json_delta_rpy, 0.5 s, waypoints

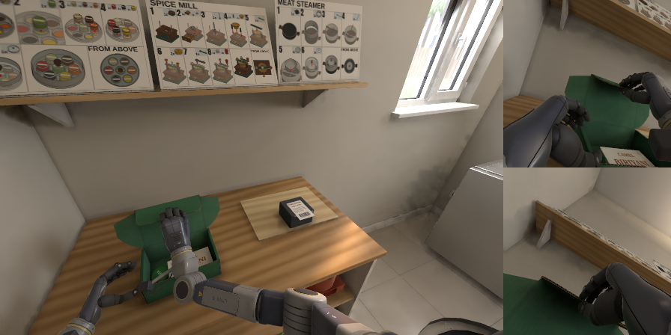R 679 76 216, 97 18 -15, 15 1 99, 0, tips 15 40 124, 21 54 125, 4 55 126, -13 54 122, -28 51 109. L 569 181 106, 47 -81 -35, -85 -30 -44, 50, tips 15 -14 124, 21 -80 125, 4 -79 126, -12 -80 122, -27 -82 109. Base. Camera 117 -31 673, 83 -29 -48, -33 -94 0

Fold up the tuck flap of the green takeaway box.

{"right": {"position": {"x": -32.3, "y": -3.8, "z": 22.6}, "rotation": {"roll": -0.5, "pitch": 7.8, "yaw": -0.4}, "thumb": {"thumb_x": 1.1, "thumb_y": 10.3, "thumb_z": -3.6}, "index": {"index_x": -0.8, "index_y": -5.8, "index_z": -2.1}, "middle": {"middle_x": 0.2, "middle_y": -4.3, "middle_z": -1.8}, "ring": {"ring_x": 0.3, "ring_y": -2.2, "ring_z": -0.8}, "little": {"little_x": 0.1, "little_y": 0.1, "little_z": 0.0}}, "left": {"position": {"x": -0.3, "y": 0.4, "z": -7.1}, "rotation": {"roll": 0.7, "pitch": 0.0, "yaw": 0.0}, "grip": 0.61, "thumb": {"thumb_x": -12.9, "thumb_y": 8.5, "thumb_z": -2.1}, "ring": {"ring_x": 0.0, "ring_y": 0.9, "ring_z": 0.0}, "little": {"little_x": 0.0, "little_y": 0.1, "little_z": 0.0}}}
